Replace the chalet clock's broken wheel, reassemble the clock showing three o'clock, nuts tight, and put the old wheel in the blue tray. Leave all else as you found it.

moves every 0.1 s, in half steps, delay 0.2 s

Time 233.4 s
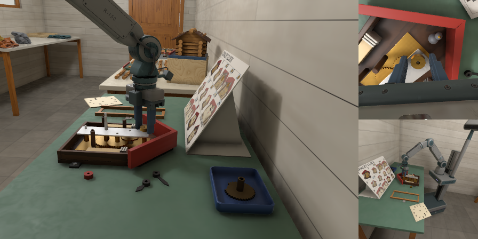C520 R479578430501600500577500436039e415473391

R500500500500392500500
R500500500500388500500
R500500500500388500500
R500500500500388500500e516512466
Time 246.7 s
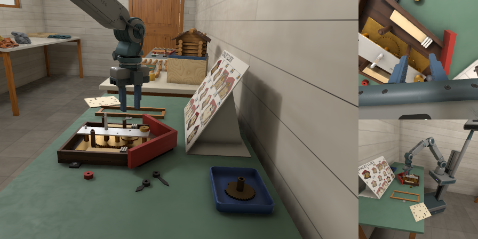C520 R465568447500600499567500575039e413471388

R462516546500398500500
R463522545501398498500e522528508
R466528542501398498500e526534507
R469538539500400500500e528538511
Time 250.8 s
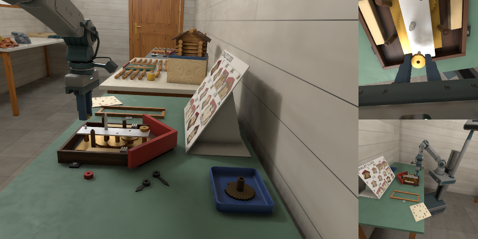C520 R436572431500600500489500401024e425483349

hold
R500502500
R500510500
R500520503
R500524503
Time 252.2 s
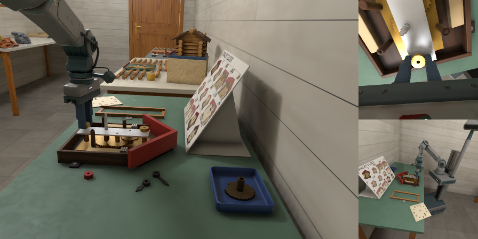C520 R436577431501600500467500406024e426483351

R499504502499618502500e475462529
R500504503500618500500
R500504503500616500500
R500504503502616501500e471466533
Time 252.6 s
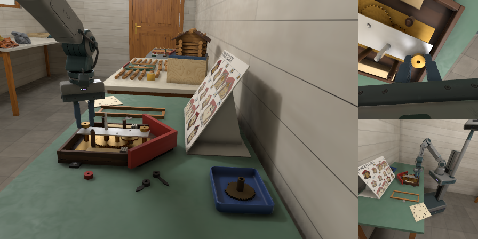C520 R435577430501600500407501463024e420475356

R500504503502618501500
R502504501500618503500
R502504501500616503500e472476534
R502504501500616500500
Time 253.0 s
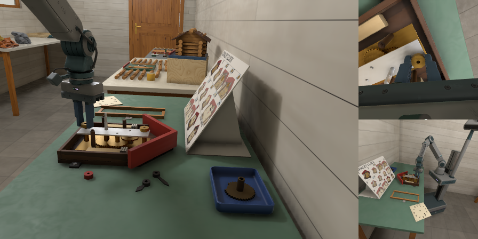C520 R435577430501600500412501547024e413467363

R502504501500616500500e474480536
R502506501500618500500
R502506501500618500500
R502504501502616501500e477488533
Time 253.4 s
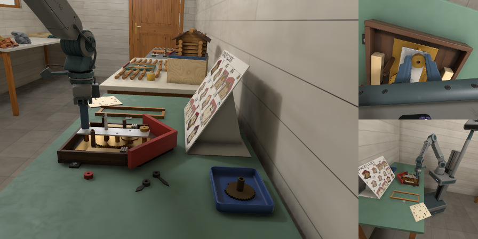C520 R435577431501600500468500595024e407461371

R502504501502616501500
R502504501500618500500
R502504501500618500500e479492530
R502504501500608500500
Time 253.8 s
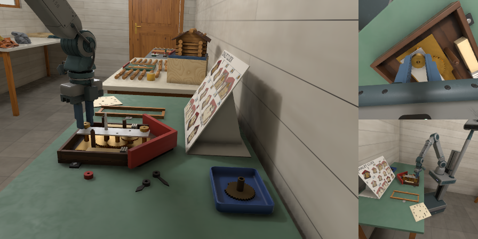C520 R435577431501600500560500580024e401457378

R500504500500568500500
R500504500500526500500
hold
hold
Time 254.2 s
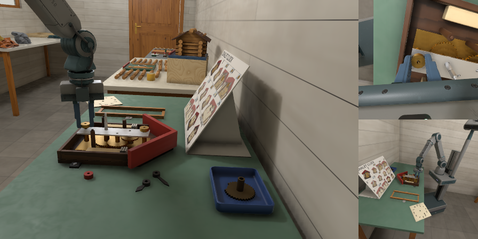C520 R435577431501600500595499531024e396456383

R500504500500500500515
hold
hold
hold
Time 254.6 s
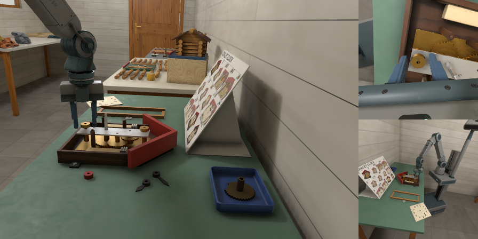C520 R435577431501600500596499529039e396456383

R500500500500494500500
R500500500500454500500
R500500500500410500500
R501500498500390500500e525512469
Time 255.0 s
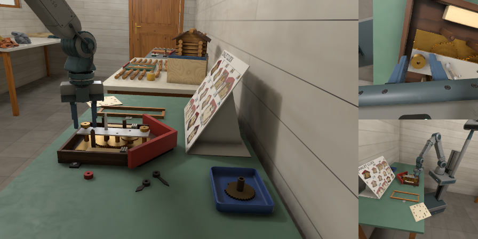C520 R435577431501600500594499535039e396456383

R501498498500388500500
R501498498500388500500
R502500501500388500500e529516467
R500500500500388500500
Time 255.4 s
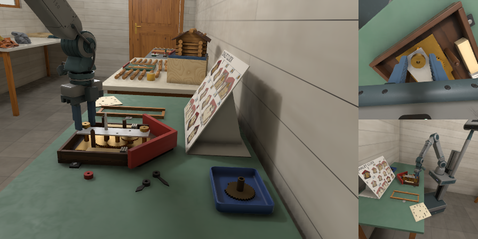C520 R436577431501600500540500592039e401458378

R500500500500388500500
R497500500500388500500e530522465
R500500500500388500500
R501500498500388500500
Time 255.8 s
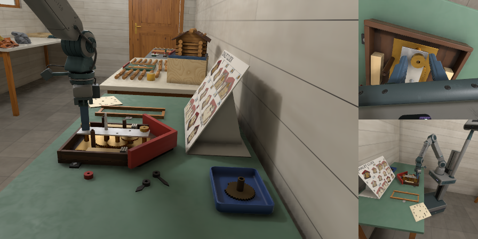C520 R435577431501600500458500591039e406461371

R500500500500388500500e533530465
R500500500501388498500
R501500498501388498500
R500500500500388500500e532538470
